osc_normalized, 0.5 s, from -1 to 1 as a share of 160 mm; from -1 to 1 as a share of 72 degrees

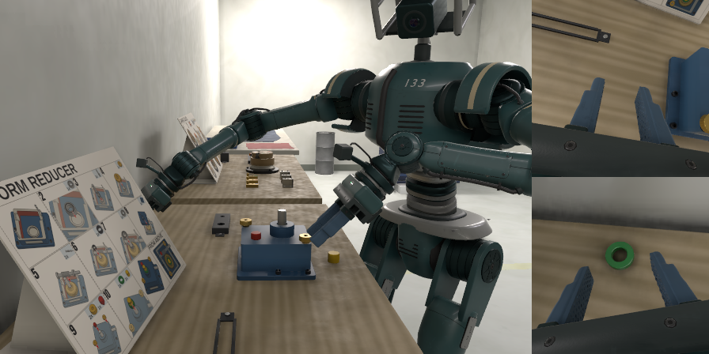R 653 -387 45, 73 -14 -67, -18 -98 1, 62. L 472 162 136, 61 -36 -70, -50 -86 0, 35. Base. Camera 958 761 392, -52 -83 -20, -85 53 1

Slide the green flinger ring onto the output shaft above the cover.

[0.111, -0.007, -0.071, 0.000, 0.007, 0.001, 0.14, 0.000, 0.000, 0.000, 0.000, 0.000, 0.000, 0.37, 0.000, 0.000, 0.000]
